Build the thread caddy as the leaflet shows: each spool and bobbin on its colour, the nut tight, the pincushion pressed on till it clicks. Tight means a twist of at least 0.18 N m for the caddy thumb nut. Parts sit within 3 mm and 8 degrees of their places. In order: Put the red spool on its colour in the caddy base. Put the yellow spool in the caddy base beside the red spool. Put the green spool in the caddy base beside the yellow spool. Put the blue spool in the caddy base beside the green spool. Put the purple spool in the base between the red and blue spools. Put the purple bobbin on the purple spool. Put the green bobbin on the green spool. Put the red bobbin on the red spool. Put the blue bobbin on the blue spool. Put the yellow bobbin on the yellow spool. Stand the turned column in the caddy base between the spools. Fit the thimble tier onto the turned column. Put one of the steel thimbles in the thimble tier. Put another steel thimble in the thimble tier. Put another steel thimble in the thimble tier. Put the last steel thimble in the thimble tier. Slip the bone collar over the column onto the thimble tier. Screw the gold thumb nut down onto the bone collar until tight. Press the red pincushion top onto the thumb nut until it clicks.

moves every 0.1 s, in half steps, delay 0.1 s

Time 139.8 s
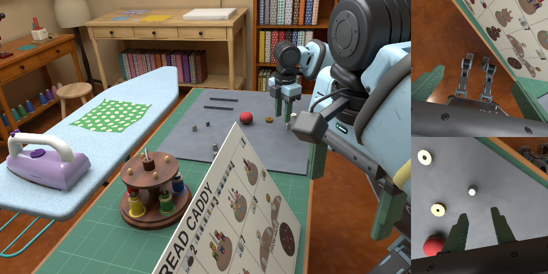C531 R560636495500600500543500410036e634603492 L542578329500600500466500594110e563557264

R524516519
hold
hold
hold
hold
hold
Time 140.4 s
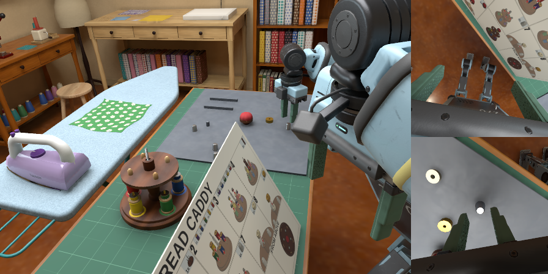C531 R563638497500600500543500410036e637604489 L542578329500600500466500594110e563557264

R500516500
R503528499
R503530499
R501528498
R500522500
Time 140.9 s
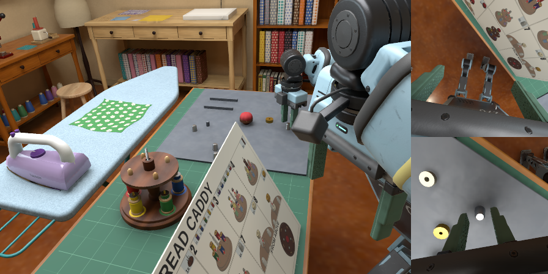C531 R564644497500600500543500410036e638607488 L542578329500600500466500594110e563557264

R500516500
R500510500
hold
hold
R500500500500500500478
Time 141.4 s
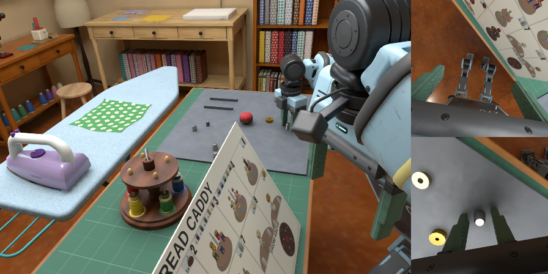C531 R564646497500600500543500410036e638608487 L542578329500600500466500594110e563557264

hold
hold
hold
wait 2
R496482498
R490466493
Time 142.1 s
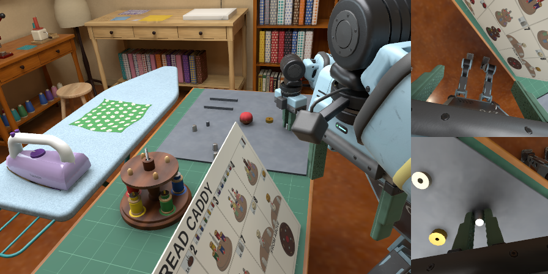C531 R563645497500600500543500410017e638607487 L542578329500600500466500594110e563557264

R468456477
R445452461
R428456451
R422460444
R419464440499500502500
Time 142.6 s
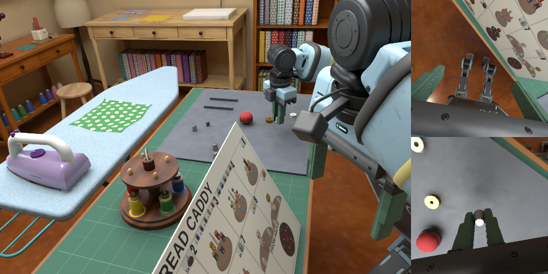C531 R549633486500600500543500410017e621600500 L541578329500600500466500594110e563557264

R417466440
R415468441
R415468441
R417470440
R417472440
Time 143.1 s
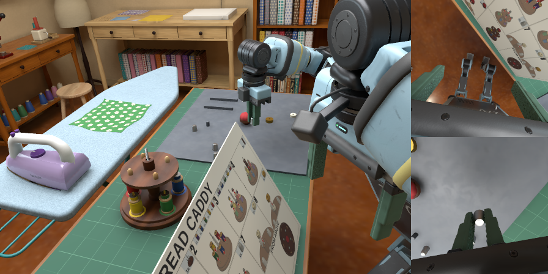C531 R526624469500600500543500410017e587594509 L541578329500600500466500594110e563557264

R416474439
R416472439
R416472439
R416472439
R416472439
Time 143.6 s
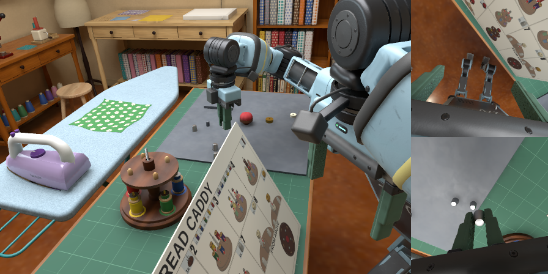C531 R503616452500600500543500410017e553589503 L542578329500600500466500594110e563557264

R417472441e405474454 Le499500502
R417470441
R417466441
R417468441e430456441
R417466441499502502500e439442436
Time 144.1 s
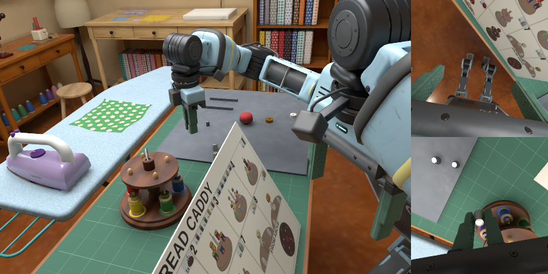C531 R480608436501600500543500410017e530580488 L541578329500600500466500594110e563557264

R417466441e447434431
R417472440e452434424
R416478439e452444415
R417488435
R428510435
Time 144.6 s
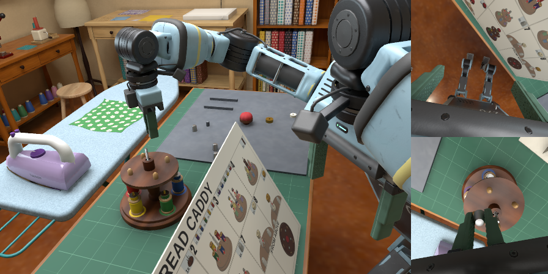C531 R458601418500600500542500409017e516565465 L542578329500600500466500594110e563557264

R441532441
R458548455500498500500
R476552470
R490534487499498502500
hold
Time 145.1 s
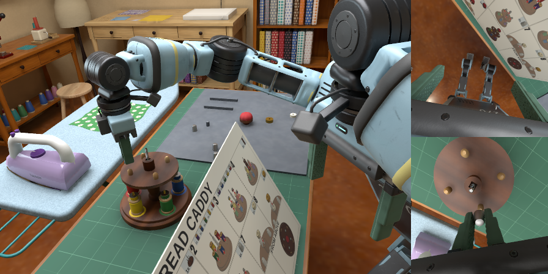C531 R448611408500600501543501410017e509567453 L541578329500600500466500594110e563557264

hold
R500500500
R500504500
R498514499499500497500
R499522497
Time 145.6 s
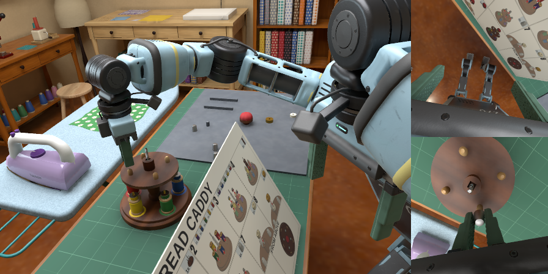C531 R448612408500600500543500410017e509567453 L542578329500600500466500594110e563557264

R501522498
R500518500
R500516500
R500516500
R500516500
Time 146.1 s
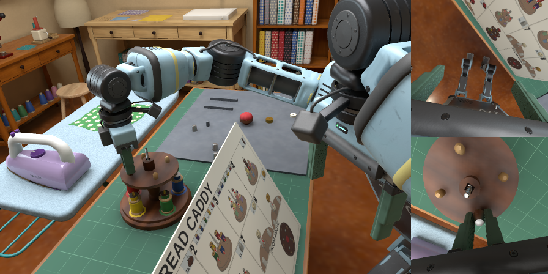C531 R448617407500600500543500410017e509569454 L542578329500600500466500594110e563557264

R500516500
hold
hold
hold
R500500500500500500514
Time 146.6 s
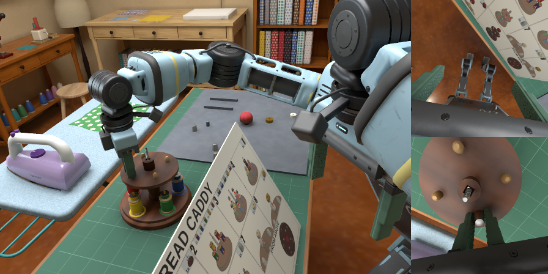C531 R448619407500600500543500410017e509570454 L542578329500600500466500594110e563557264

hold
hold
R500500500499500502500
hold
hold
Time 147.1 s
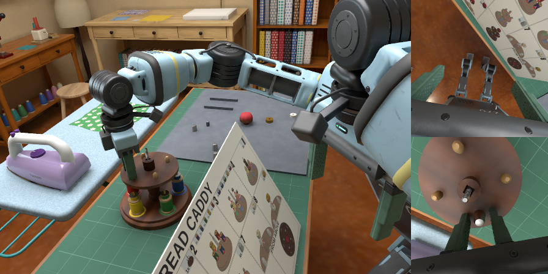C531 R448619407500600500543500410031e509570455 L542578329500600500466500594110e563557264

hold
hold
R500484500501500498500
R501466503
R501462512500502500500
R503466528
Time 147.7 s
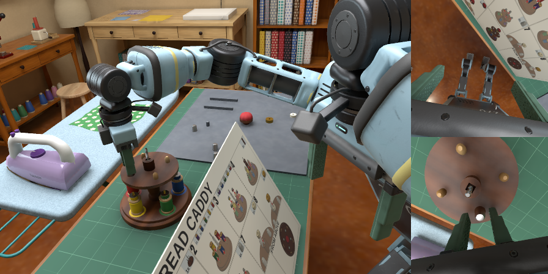C531 R448613408500600500543500410031e509568454 L542578329500600500466500594110e563557264

R507474558500506500500e513498534
R511480584500508500504e522504554
R516492597500508500500e532510566
R524502600500506500500
R529516598
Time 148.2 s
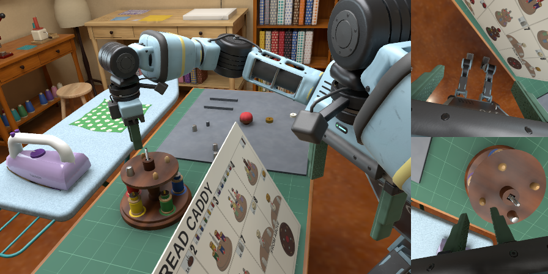C531 R452609430500600500537500407035e517569469 L542578329500600500466500594110e563557264

R534526596503498499500
R538534591501494498500
R542536588500492500500
R542536588500494500500
R538532587500496500500
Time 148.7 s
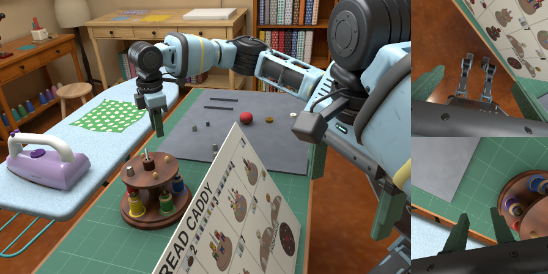C531 R462618455500600500541500409035e530577488 L542578329500600500466500594110e563557264

R533528580501496498500
R531524575
R533524580
R536530588
R538532591
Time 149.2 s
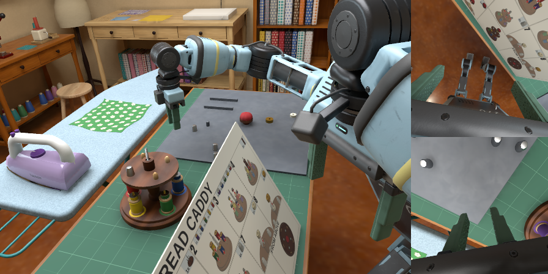C531 R471626478500600500543500410035e543586498 L542578329500600500466500594110e563557264

R538532591
R538534591
R536536588
R528534569
R518530547
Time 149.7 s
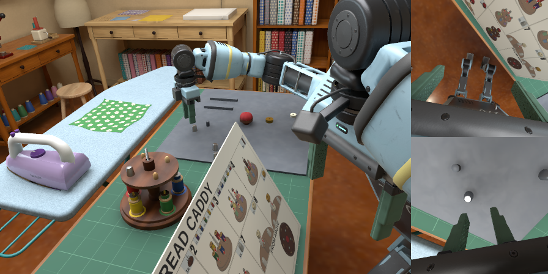C531 R480635501500600500543500410035e556595504 L542578329500600500466500594110e563557264

R509518524
R503506508
hold
hold
R502516496
R503530497499500502500
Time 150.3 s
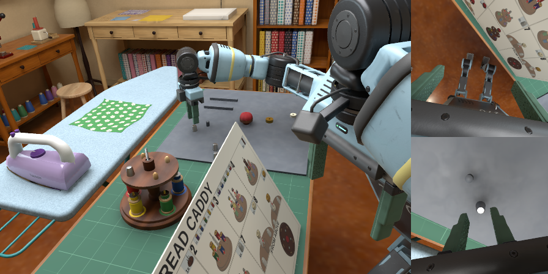C531 R482638504500600500543500410035e557596504 L542578329500600500466500594110e563557264

R503534499
R500528500
R498524499e505496502
R498518499
hold
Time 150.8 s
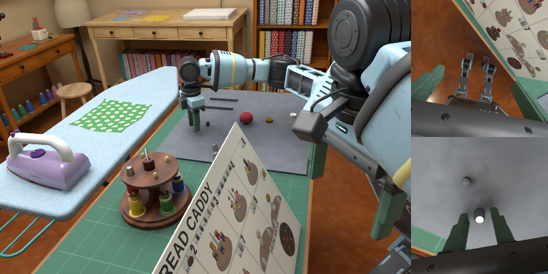C531 R482646504500600500543500410035e559597505 L541578329500600500466500594110e563557264

R500500500
hold
R500500500500500500479
hold
hold
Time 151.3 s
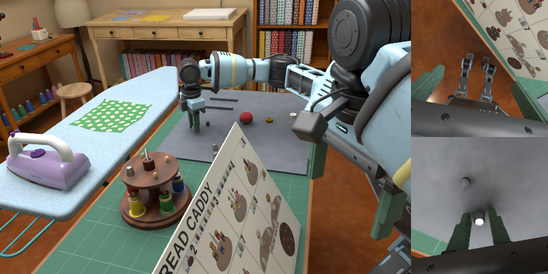C531 R482646504500600500543500410017e559597505 L542578329500600500466500594110e563557264

hold
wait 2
R500484496
R498468486503500499500
R494454460
R490446432500500500500
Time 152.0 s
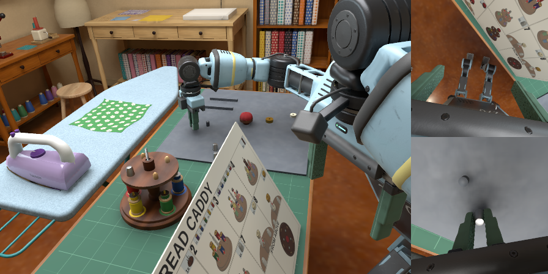C531 R482642502500600501543501410017e557596505 L542578329500600500466500594110e563557264

R488444414
R485446406
R485448404
R486452407
R488462423
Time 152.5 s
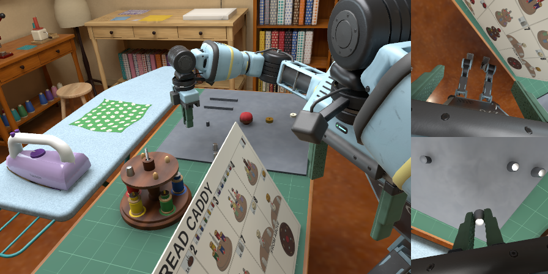C531 R478627477500600501543501410017e548589501 L541578329500600500466500594110e563557264

R490468439
R490466434
R486464422
R485466410e452466466
R485472406e453472464
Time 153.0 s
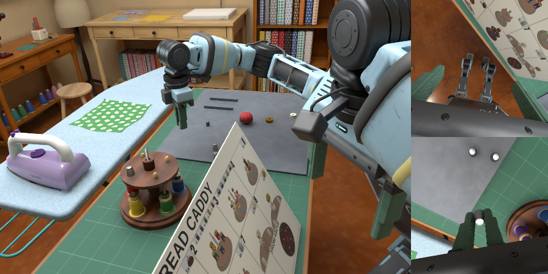C531 R475617457500600501543501410017e538580494 L542578329500600500466500594110e563557264

R484478401
R483480394
R484484392
R482486396
R486496417
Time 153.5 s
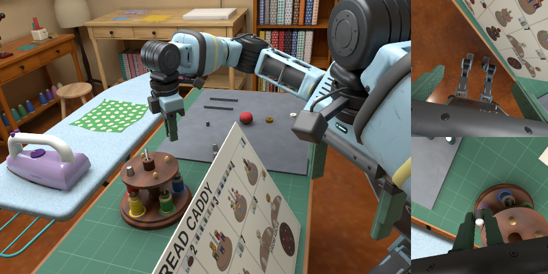C531 R471611429500600501543501410017e524571479 L542578329500600500466500594110e563557264

R491504441
R496504470e486500483
R500502491e493506495
hold
hold
